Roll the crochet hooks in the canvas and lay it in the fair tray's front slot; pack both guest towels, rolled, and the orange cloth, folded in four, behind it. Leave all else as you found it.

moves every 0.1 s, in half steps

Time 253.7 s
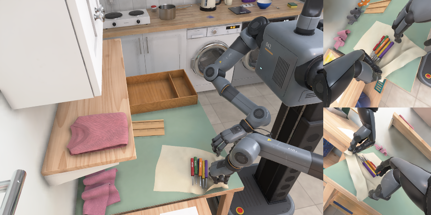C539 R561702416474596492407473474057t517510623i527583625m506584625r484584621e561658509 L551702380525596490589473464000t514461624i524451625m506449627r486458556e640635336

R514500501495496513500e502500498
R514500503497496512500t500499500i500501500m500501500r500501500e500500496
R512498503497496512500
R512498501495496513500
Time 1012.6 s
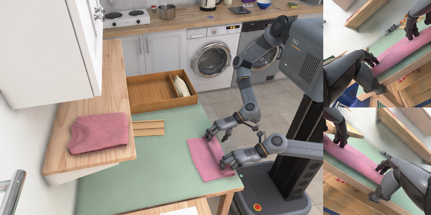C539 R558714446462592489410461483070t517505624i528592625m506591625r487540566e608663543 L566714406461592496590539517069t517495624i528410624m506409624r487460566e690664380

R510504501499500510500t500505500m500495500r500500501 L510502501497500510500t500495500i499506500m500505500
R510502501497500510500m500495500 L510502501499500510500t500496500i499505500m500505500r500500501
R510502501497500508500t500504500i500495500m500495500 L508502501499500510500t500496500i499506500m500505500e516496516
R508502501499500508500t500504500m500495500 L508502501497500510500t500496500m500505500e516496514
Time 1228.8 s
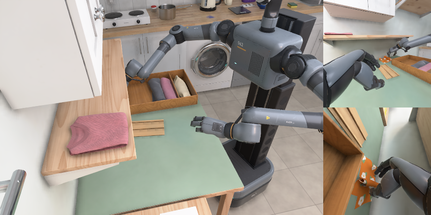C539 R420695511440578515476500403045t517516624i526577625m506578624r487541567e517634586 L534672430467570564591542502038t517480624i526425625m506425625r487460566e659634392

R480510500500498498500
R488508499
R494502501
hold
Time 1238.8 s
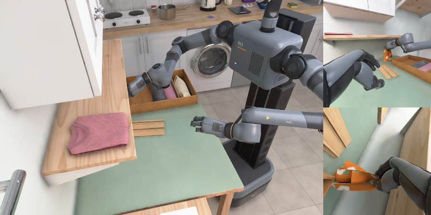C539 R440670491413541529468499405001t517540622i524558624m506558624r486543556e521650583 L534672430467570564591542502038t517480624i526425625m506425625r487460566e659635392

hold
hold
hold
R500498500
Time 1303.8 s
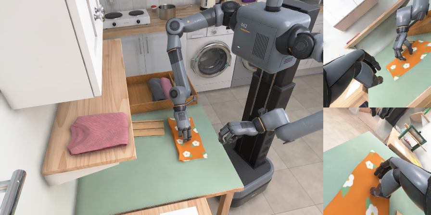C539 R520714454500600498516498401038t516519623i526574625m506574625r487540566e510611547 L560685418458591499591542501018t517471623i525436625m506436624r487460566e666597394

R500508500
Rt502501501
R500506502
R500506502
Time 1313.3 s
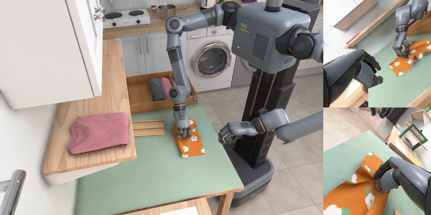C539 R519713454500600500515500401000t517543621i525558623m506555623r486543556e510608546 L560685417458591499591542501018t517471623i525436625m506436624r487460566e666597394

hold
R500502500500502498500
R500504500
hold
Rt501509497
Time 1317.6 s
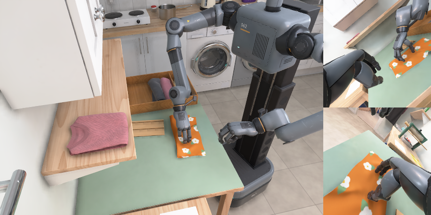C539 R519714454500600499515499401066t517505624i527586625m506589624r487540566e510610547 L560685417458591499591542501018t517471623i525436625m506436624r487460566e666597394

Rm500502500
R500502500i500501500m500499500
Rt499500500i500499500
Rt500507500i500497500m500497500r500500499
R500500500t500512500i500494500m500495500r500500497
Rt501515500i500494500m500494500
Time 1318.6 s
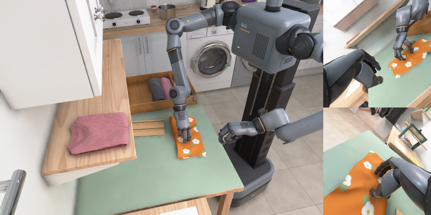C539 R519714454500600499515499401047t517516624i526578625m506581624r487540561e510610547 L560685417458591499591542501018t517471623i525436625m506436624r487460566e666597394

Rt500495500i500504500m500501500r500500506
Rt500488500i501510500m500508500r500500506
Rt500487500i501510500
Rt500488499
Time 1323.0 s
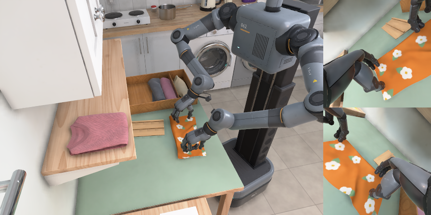C539 R519706477500600499405500469049t517514624i527580625m506580624r487540566e520634570 L526708427498600500600502509049t516486623i527420625m506420625r487460566e621617391

R501516510502522500500 L496512500500500498500
R501514506500520502500 L498510500500500498500
R501514506500518502500 L498508502
R502512504500514500500 L498506502500500498500e490496501
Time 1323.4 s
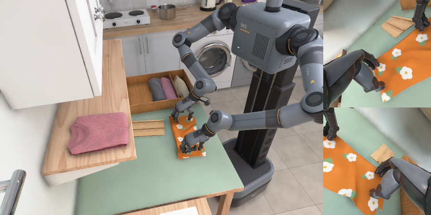C539 R519710479500600500401500485049t517514624i527580625m506580624r487540566e522638568 L526710427499600500600501509049t516486623i527420625m506420625r487460566e620618391

R500508502500510500500 L500506500
R500506502500508500500
R500504502 L500502500
R500502500500502500500
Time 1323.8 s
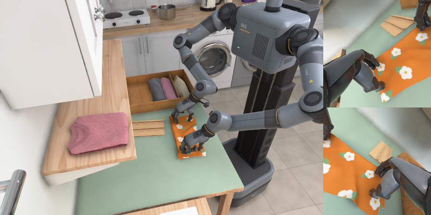C539 R519711480500600500400500491049t517514624i527580625m506580624r487540566e523640567 L526711427500600500600500509049t516486623i527420625m506420625r487460566e619618392

R500500500
hold
hold
R500502500 L502504500
R502508502 L502510500
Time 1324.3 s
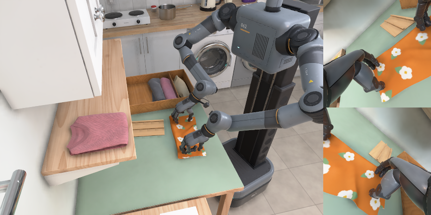C539 R519711480500600500400500491049t517514624i527580625m506580624r487540566e523640567 L526711427500600500600500509049t516486623i527420625m506420625r487460566e619618392

R502514502500500502500 L500514502500500502500
R500514500 L500514502
R500510500 L500512500
R500506500 L500508500
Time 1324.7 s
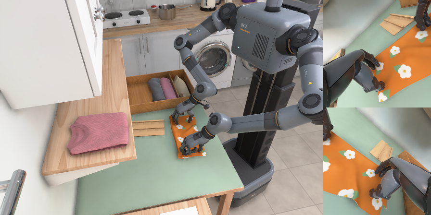C539 R519714480499600500400499491049t516514624i527580625m506580624r487540566e524641567 L526714427499600500600501509050t516487623i527420625m506421624r487460566e619620392

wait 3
L502504500t501500501
Rt501499500 Li500499500m500499501
hold
hold
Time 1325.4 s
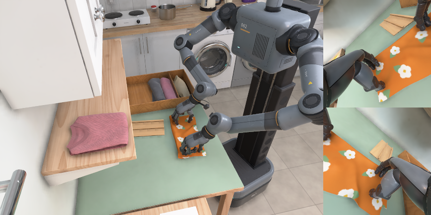C539 R519714480499600500400499491050t517514623i527580625m506580624r487540566e524641567 L526714427499600500600501509050t517486624i527420625m506420625r487460566e619620392

Lm500499500
R500502500 Lt501501500
L500504500
R500504500 Lm500499500
hold
R500504502 Lt501501499
R500502502500502498500 L500504500502500498500
R498502502 Lm500499501
R498502500500500498500 L500506500500502498500
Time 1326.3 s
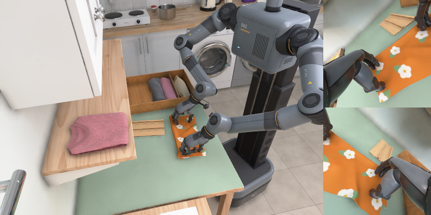C539 R519714480500600500400500492050t517513623i527580625m506580624r487540566e524641567 L526714427500600500600500509051t517487623i527420625m506420624r487460566e619620392

R498504500 L502504500500500496500m500498501
R498504500502496500500 L504504500502494496500t499499501
R498502498502492498500t500500501 L508506497502492498500
R498504496500490498500i500501500 L514506495500490498500
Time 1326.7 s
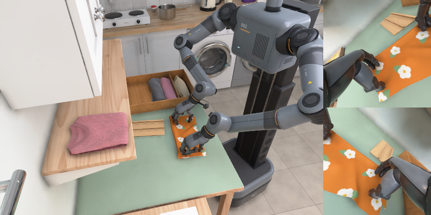C539 R519714480501600500401501489050t517513624i527579625m506580624r487540566e523641568 L526713427501600501599499511051t517487624i527420625m506419625r487460566e619620392

R497504494500488500500 L517506492500488498500
R497504492500488500500 L521506492502488498500
R497502490500488500500m500501501 L525506491500488498500m500501500
R497502490500488500500 L527506491500488498500
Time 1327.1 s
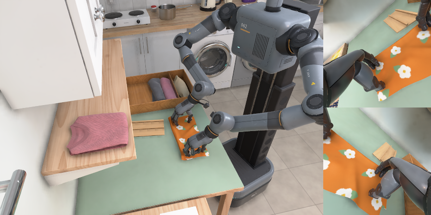C539 R518714479501600500402501482050t517513624i527580625m506580624r487540566e523639568 L529713426501600501598499518051t517486624i527420625m506418625r487460566e622621392

R497504490500490500500t500501499 L527506493502488498500m500502500
R499504490500490500500 L525506493500488498500
R499504490500488500500m500502500 L525506491500488498500
R497504488500486500500 L523506494502486498500m500502501
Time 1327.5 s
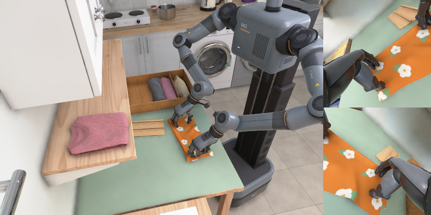C539 R518714476501600500404501473049t517514623i527580625m506579625r487540566e522639568 L535714425501600500596499528050t517486624i527420625m506419624r487460566e627621391

R495502486500484500500 L523506494502484498500
R495502486500484498500 L525506493500484498500
R492504485500484498500 L525506493500484498500
R492504483500484500500 L526506495500482498500
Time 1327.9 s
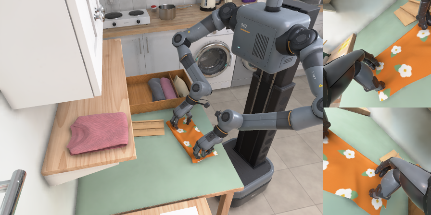C539 R517714473501600500408501461050t517514623i527580625m506580624r487540566e521637567 L540713424500600501592499538050t517486624i527420625m506420625r487460566e630622391

R492502483500484500500 L526506495500482498500m500501500
R492502481502484500500m500502501 L524506496502484498500
R490504481502484500500 L524506496502484498500
R492504481500484498500 L522506496500482498500
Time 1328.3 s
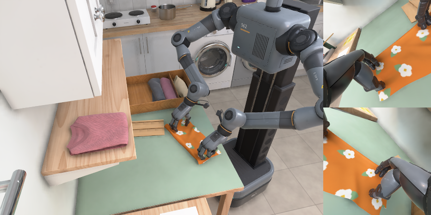C539 R515714469500600501413501450050t517514623i527580625m506580624r487540566e520635565 L545714423500600501587499549050t517486624i527420625m506421624r487460566e633623391

R492504481500484498500 L520506498500482498500
R490502481500484500500 L518504502502482498500
R490502479500482500500 L516506502502482498500m500499501
R490504479500482498500 L514506501500484498500
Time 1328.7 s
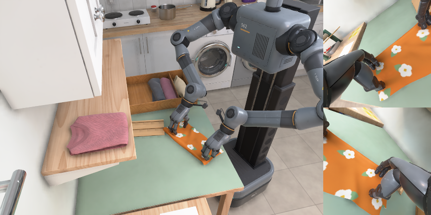C539 R513714465500600501420501440050t517514623i527580625m506580625r487540566e518634564 L548714424500600501580499560050t517486624i527420625m506421624r487460566e635625392

R490504481500484498500 L514506501500484498500
R490504481500484500500 L514506501502482498500
R488504479500484500500i500499500 L512506501502482498500
R488502481500486498500 L510506501502486498500
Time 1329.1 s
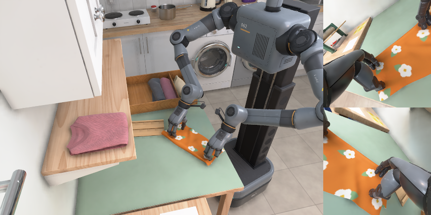C539 R511714461500600501428501430050t517514623i527580625m506580625r487540566e517632561 L550713424500600501572499570050t517486624i527420625m506420625r487460566e635627393

R488502483500488498500 L508506501502488498500
R493504487500490500500 L508506501500490498500m500499500
R493504489500492500500 L508506501500490498500m500500499
R495502492i500501500 L506504499502492498500
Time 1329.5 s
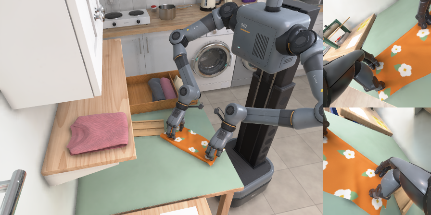C539 R509714458500600501434501425049t517514623i527579625m506580625r487540566e517631560 L552714424500600501566499575050t517486624i527420625m506419624r487460566e635629393

R497502494502496498500
L502504500i500501500m500500501
R500504498500500500500
R500504500
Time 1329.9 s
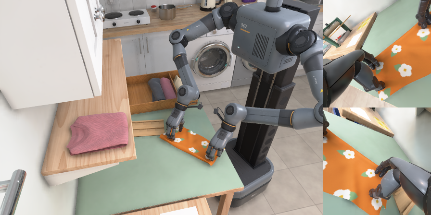C539 R509714457500600501435501424050t517514623i527580625m506580625r487540566e516630559 L552714424500600501565499576050t517486624i527420625m506420624r487460566e635629393

hold
Lm500501501
hold
R498504496500498498500 L502504500502496498500
R497504490500496498500 L504504498502494498500
R497504486502494500500 L506506497500494498500
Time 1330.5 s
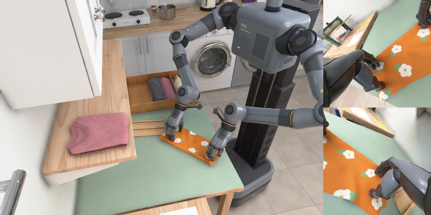C539 R508714456501600500437501423050t517514623i527580625m506580625r487540566e516630558 L552713424501600501564499577050t517486624i527420625m506420625r487460566e635629394

R496504482502492500500 L508506495500492500500
R494502479500490498500 L508504495502488500500
R493504475500488498500 L508504497502486498500m500499500
R493504473500486500500 L508506499500484498500
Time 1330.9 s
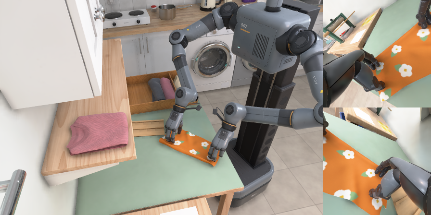C539 R507714452501600501443501418050t517514623i527580625m506580624r487540566e516630555 L553713423500600501557499582049t517486624i527420625m506421625r487460566e635630394

R491502471500484500500m500503501 L510506499500482498500
R493502471500484498500 L510504499502482498500
R493504473500484498500 L508504499502484498500m500499501
R493504475500484500500 L508504499500484500500
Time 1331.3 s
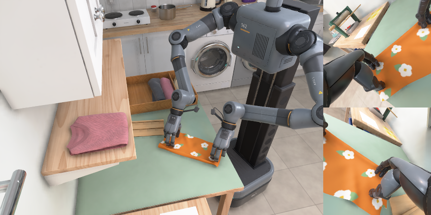C539 R505714446501600500453501412050t517514623i527580625m506580625r487540566e515628549 L555714423501600501547499588050t517486624i527420625m506420624r487460566e635632395

R494504477500482500500 L508506501500482500500
R494502479502482500500 L507506505500482498500
R494502479502484500500 L507506507502482498500m500499500
R492504479500484500500 L507504509502482498500
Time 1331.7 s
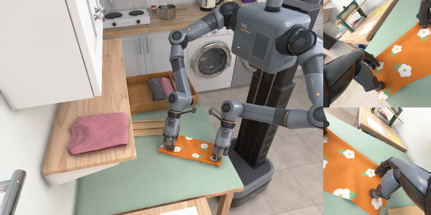C539 R504714441500600501465501406050t517514623i527580625m506580625r487540566e515624543 L556714424500600501535499594050t517486624i527420625m506419625r487460566e634636397

R494504479500484500500 L505504514502482498500
R494502481500484500500 L504506516502484500500m500501500
R494502483502484498500 L504506516502484500500
R494502484502484498500m500502500 L504504518500482498500
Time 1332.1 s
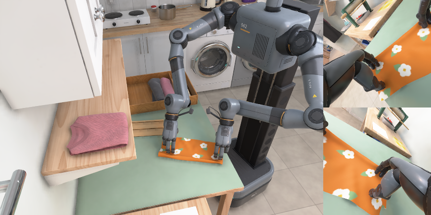C539 R503714437500600501477501403050t517514623i527580625m506580625r487540566e515620537 L557714427500600501523499597050t517486624i527420625m506418624r487460566e632640399

R495504486500484500500 L502504518500482498500m500502501
R497502488500484500500 L500504516502484498500
R497502492500486500500 L500504518502484500500
R499504492500486500500 L500506518502486500500m500502500
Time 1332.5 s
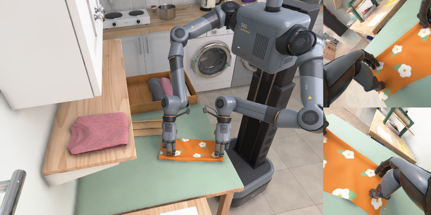C539 R502714434500600500489501401050t517514623i527580625m506581624r487540566e516615531 L557714431500600501511499599050t517486624i527420625m506419625r487460566e630644403

R499502492502486500500 L502506518502486498500
R499502492502486500500 L500504520502486498500
R499504492500488500500m500501501 L498504520502486500500
R499504494500488500500 L498504520500486500500
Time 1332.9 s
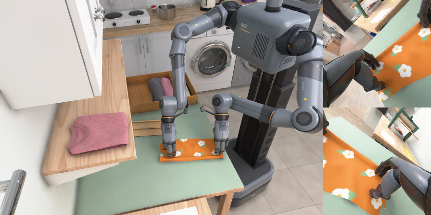C539 R502714432500600500499500400050t517513623i527580625m506581624r487540566e518609522 L556714435500600501500499600050t517486624i527420625m506420624r487460566e627648407

R498504498502488500500 L499504524500486500500
R498504500502486500500 L497504524502486500500
R500504498502488500500 L498504522502488500500
R500504498502490500500 L498504520502488498500
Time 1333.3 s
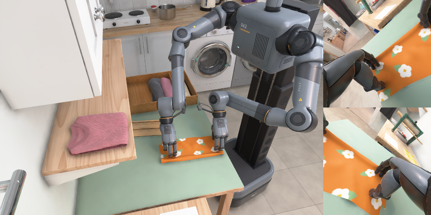C539 R502714432500600501509501400050t517514623i527580625m506580625r487540566e518615525 L556714439499600501491499600050t517486624i527420625m506420624r487460566e625652411

R500504498502490500500 L498504518502490498500
R500504500502492500500 L499504514502492500500
R500504502502494500500 L499506512502492500500
R500502500500494500500 L499506510i500499500
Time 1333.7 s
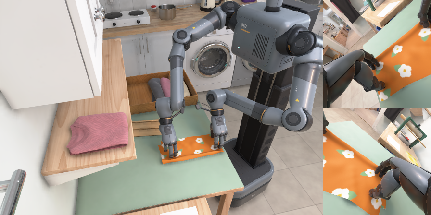C539 R502714431499600501515501401050t517514623i527580625m506580625r487540566e518617526 L555714442500600501484499599050t517486624i527420625m506420624r487460566e623655414

L501504508500496500500
R498504500
L502504502502500500500
hold
